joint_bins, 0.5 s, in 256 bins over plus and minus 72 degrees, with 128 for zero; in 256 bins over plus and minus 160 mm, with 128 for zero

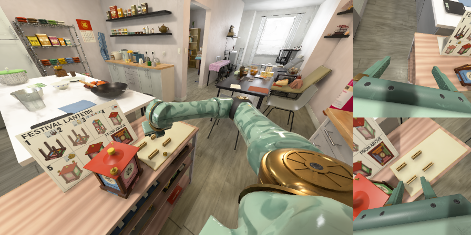R joints 86 60 -78 126 86 -111 -62, 509 -292 215, 55 -20 -81, -32 -95 2, 43. L joints 29 80 -4 133 94 -94 -107, 466 371 293, 67 -1 -74, 0 -100 1, 110. Torso joints 316. Base. Head -45 33. Camera 138 -63 572, 59 -59 -54, -71 -71 0

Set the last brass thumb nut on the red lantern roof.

105 129 120 117 91 146 136 101 128 128 128 128 128 128 128 255 128 128 128 128 128 128
